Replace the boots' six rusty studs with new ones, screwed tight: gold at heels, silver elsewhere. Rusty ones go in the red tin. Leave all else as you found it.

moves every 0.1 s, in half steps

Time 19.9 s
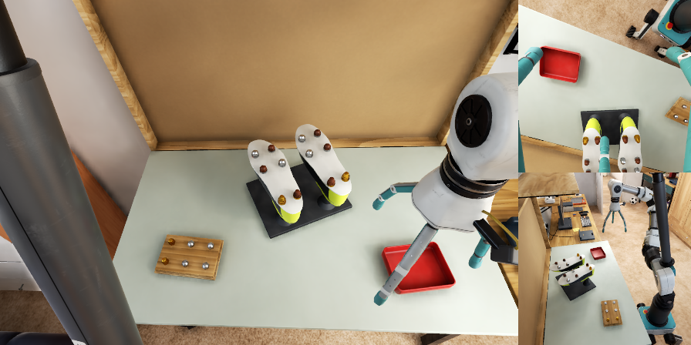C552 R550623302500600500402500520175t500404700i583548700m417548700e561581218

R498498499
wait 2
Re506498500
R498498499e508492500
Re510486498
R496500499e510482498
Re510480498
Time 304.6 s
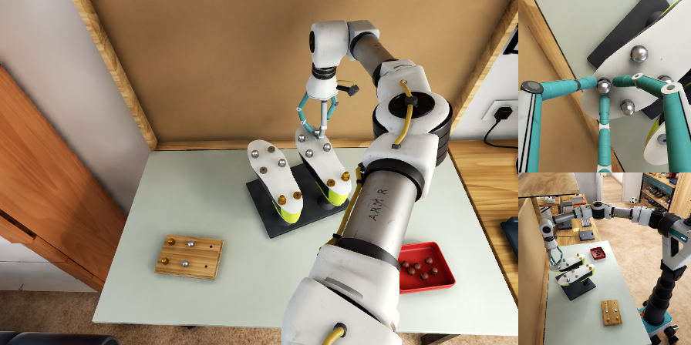C552 R529667419500600500426500433025t500481699i516510700m483509700e546583330

R499498496500348500500e491502504
R499496496500348500500
R497496497502348500500
R497496497502348500500
R499496496500348500500
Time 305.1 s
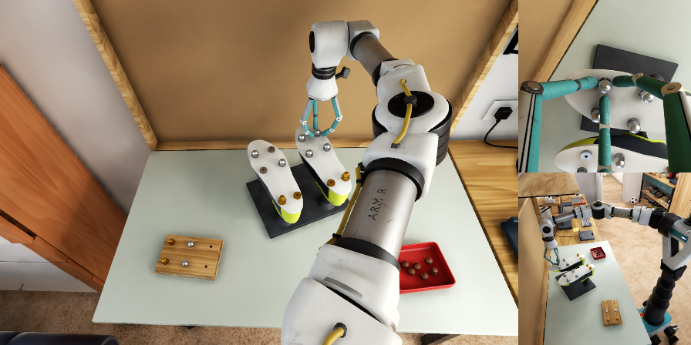C552 R528667419500600500519500402025t500481699i516510700m484509700e545582331

R499496496500348500500
R499496496500348500500
R497496497500348500500
R497496497500348500500
R499496496502348500500
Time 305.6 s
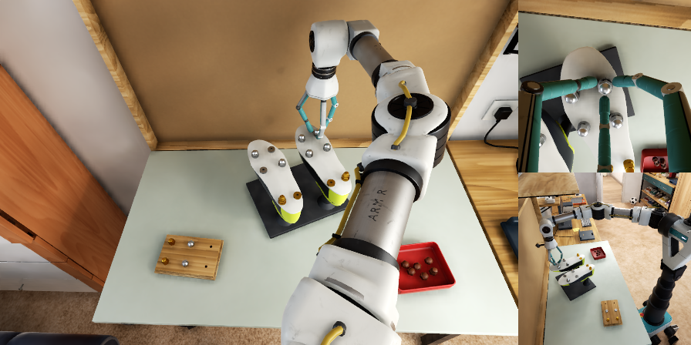C552 R529667419500600500594500465025t500481699i516510700m484509700e545584331

R499496496502348500500
R499496496500348500500
R499498494500348500500
R497498497500354500500t500502501i497498500m503498500
R497496497500378500500t500504501i495497500m505497500
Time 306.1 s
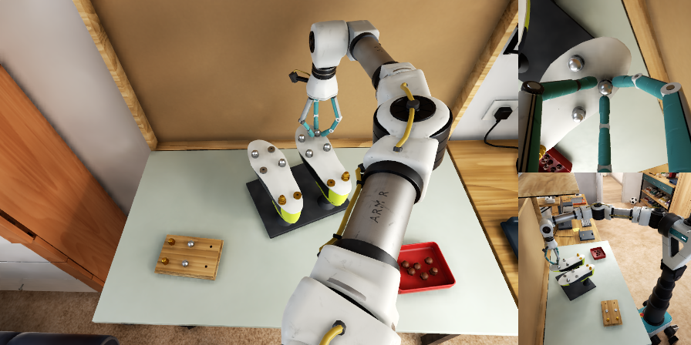C552 R529667419500600500579500561022t500482700i515509700m485508700e546584330

R499496496500410500500t500505500m505497500
R497496497500442500500t500506500i495497500m505497500
R497496497500468500500t500506499i499499499m501500499
R497496497500490500500t500501500i498498499m503499499
R497496497500514500500t500504498i493495497m509496497
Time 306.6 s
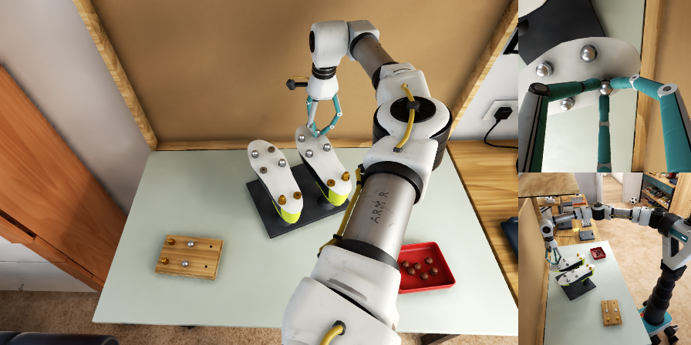C552 R529667418500600500556500583015t500487700i513508700m487507700e546585330

R497496497500556500500t500508497i487492496m515493495
R497496497500596500500t500512496i484491494m517491494e493498504
R497496497500626500500t500511496
R497496497502640500500
R497496497500646500500m515491494
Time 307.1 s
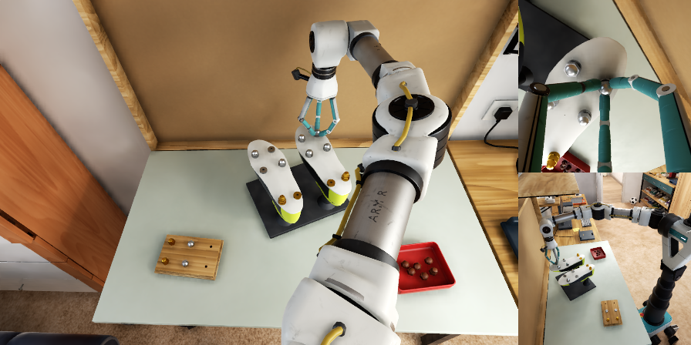C552 R529668419500600500596500529013t500489699i512507700m489507700e545584331

R499496496500648500500
R499496496500650500500
R499496496500648500500
R499496496500648498500
R499496494500648500500i484493494m515490494
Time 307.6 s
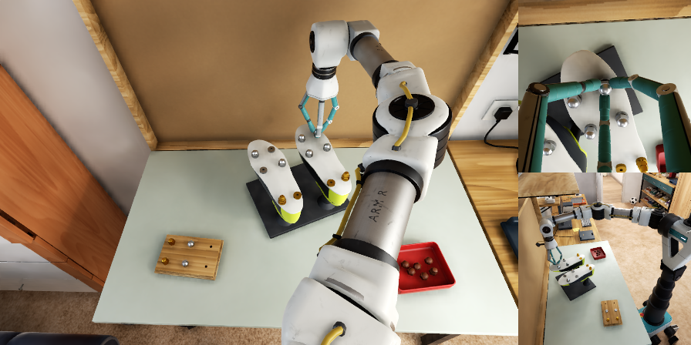C552 R529668419500600500577500436013t500488699i512506700m489506700e546584331

R499496494500648500500
R499496494500650500500e493500506
R499496494500650500500i483494494m514491494
R497496495500648500500
R497496495500648500500
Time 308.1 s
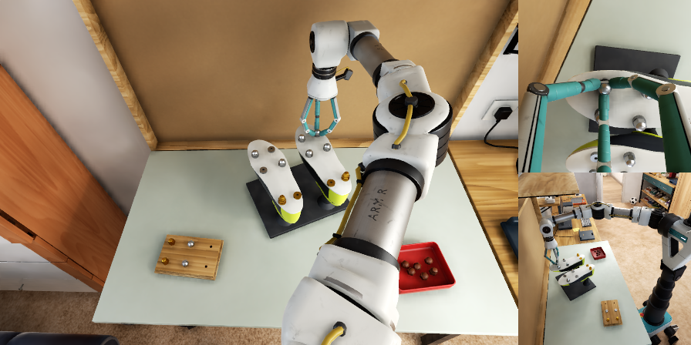C552 R529668419500600500487500401013t500487699i512506700m489505700e546583330

R497496495500648500500
R497496495500648500500
R497496495500648500500
R497496495500648500500
R497496495500650500500i485495494m516493494e489496507
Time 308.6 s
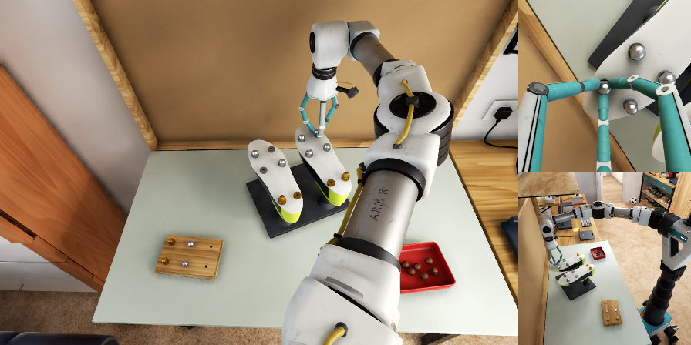C552 R529668419500600500410500457013t500487699i511507700m488505700e546583330

R497496495500650500500
R497496495500648500500
R497496495500648500500
R497496495500648500500
R497496497500648500500
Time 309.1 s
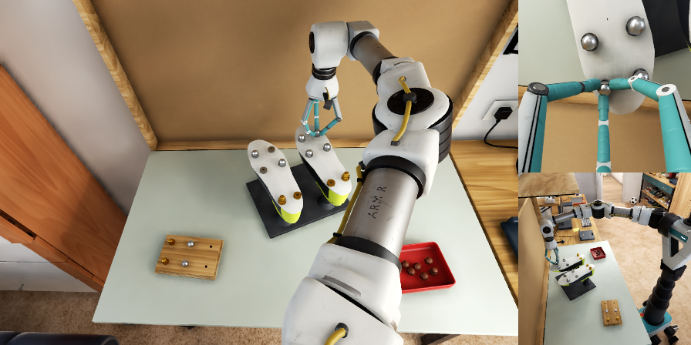C552 R529668419500600500415500553013t500488699i510507699m488505700e545581330

R497496497500642502500i486493494
R497496497500604502500
R497496497500562502500
R497496497500526500500
hold
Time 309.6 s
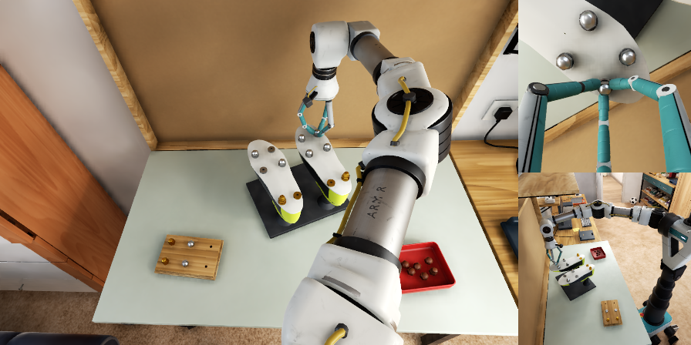C552 R529668419500600500456500590013t500488699i511507699m488505700e545581331

hold
hold
R497496497500496500500t500508497i490494496m513495495
R497496497500490500500t500503499i496498499m504498499
R497496497500478500500t500499500i500501500m499500500
R497496495500460500500t500499500i501501500m499501500
